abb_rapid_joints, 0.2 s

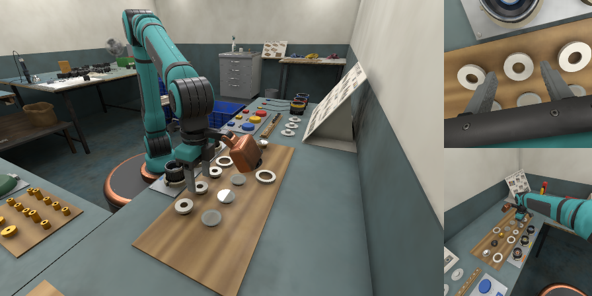R joints 55 10 100 0 70 -36, 455 -555 43, 0 0 -100, 32 95 0, 62. Camera 585 -986 391, -13 86 -49, 99 14 -2
MoveAbsJ [54.6,9.9,100.0,-0.1,69.8,-35.8], vmax, fine, tool0;
g_MoveTo 62.3;

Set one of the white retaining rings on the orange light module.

MoveAbsJ [54.6,10.2,101.0,-0.1,68.5,-35.8], vmax, fine, tool0;
